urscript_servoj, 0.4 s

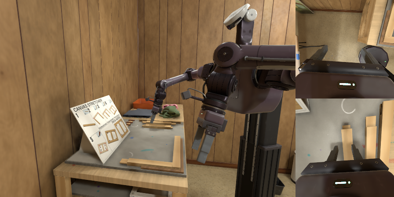R joints 106 100 -121 115 -63 -20 -54, 380 -472 71, 26 -12 -96, -42 -91 0, 43. L joints 109 71 -100 126 -84 -9 -60, 452 289 213, 34 6 -94, -39 -90 -19, 110. Torso joints 792. Base. Camera 703 688 444, -24 -96 -17, -97 24 0
servoj([1.8446, 1.7527, -2.1196, 2.0143, -1.0949, -0.3450, -0.9411]) # right
rq_move(155) # right
servoj([1.9003, 1.2430, -1.7473, 2.2046, -1.4599, -0.1536, -1.0539]) # left
rq_move(0) # left
set_torso([0.792])
set_base([0.000, 0.000, 0.0000])

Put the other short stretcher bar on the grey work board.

servoj([1.7656, 2.0611, -2.0050, 2.0185, -1.0879, -0.3003, -1.2473]) # right
servoj([1.8991, 1.2398, -1.7481, 2.2005, -1.4591, -0.1541, -1.0549]) # left
set_base([0.000, 0.000, 0.0002])
